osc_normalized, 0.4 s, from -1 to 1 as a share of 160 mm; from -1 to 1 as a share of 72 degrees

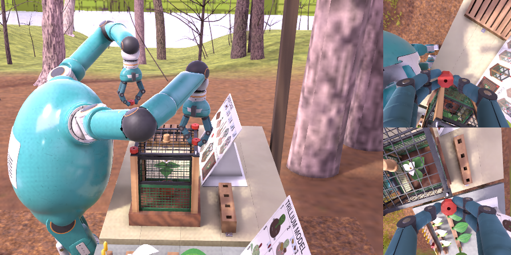R 325 -397 339, -1 -1 -100, 75 -67 0, 18, tips 0 -17 145, 12 18 146, -12 18 147. L 274 69 326, -1 0 -100, 100 -5 -1, 18, tips 0 17 145, 12 -19 146, -12 -18 146. Base. Camera -314 -1575 974, 43 81 -40, 89 -46 2

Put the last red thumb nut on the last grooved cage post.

[0.000, 0.000, 0.000, 0.000, 0.000, 0.000, 0.94, 0.000, 0.000, 0.000, 0.000, 0.000, 0.000, 0.000, 0.000, 0.000, -0.119, -0.684, 0.140, 0.000, 0.000, 0.000, 0.94, 0.000, 0.000, 0.000, 0.000, 0.000, 0.000, 0.000, 0.000, 0.000, 0.000, 0.000, 0.000]
